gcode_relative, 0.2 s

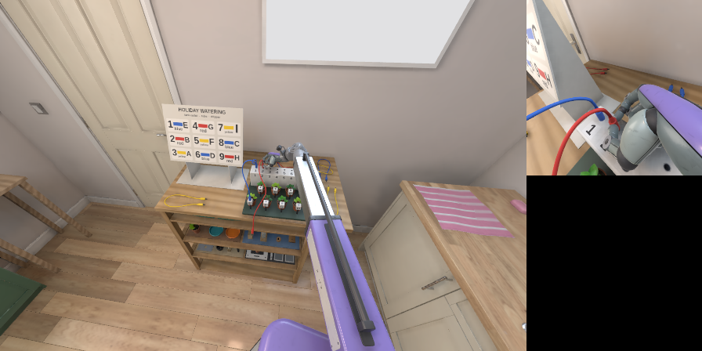R 769 445 1037, -50 55 -67, 81 57 -14, 0, tips 18 38 104, 19 59 103, 7 32 70, -8 29 64, -17 31 56. Base. Head 18 43. Camera 35 198 1686, 70 23 -68, 31 -95 0

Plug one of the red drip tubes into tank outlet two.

G91 G1 X-0.6 Y-0.1 Z-2.3 A0.0 B0.0 C0.0 S0.2
